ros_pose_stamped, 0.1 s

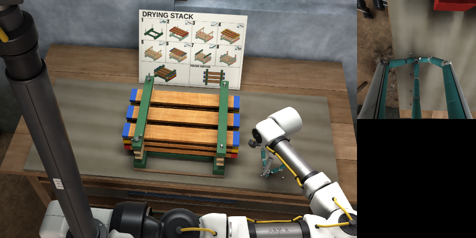R 439 -479 25, 0 1 -100, 88 -47 0, 11, tips 0 -13 199, 11 7 199, -8 5 199. Base. Camera -296 -253 1302, 59 7 -81, 10 -99 -1
pose: {position: {x: 0.4387, y: -0.4787, z: 0.0245}, orientation: {x: -0.856, y: -0.517, z: -0.001, w: 0.003}}
gripper: {position: 0.0110}
thumb: {thumb_x: 0.0000, thumb_y: -0.0130, thumb_z: 0.1989}
index: {index_x: 0.0112, index_y: 0.0066, index_z: 0.1990}
middle: {middle_x: -0.0084, middle_y: 0.0048, middle_z: 0.1988}
base: {forward: 0.0000, left: 0.0000, turn_left: 0.000}

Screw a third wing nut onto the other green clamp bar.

pose: {position: {x: 0.4387, y: -0.4788, z: 0.0246}, orientation: {x: -0.856, y: -0.517, z: -0.001, w: 0.003}}
gripper: {position: 0.0000}
thumb: {thumb_x: 0.0000, thumb_y: -0.0067, thumb_z: 0.1971}
index: {index_x: 0.0014, index_y: 0.0007, index_z: 0.1952}
middle: {middle_x: -0.0011, middle_y: 0.0003, middle_z: 0.1957}
base: {forward: 0.0001, left: -0.0001, turn_left: 0.000}
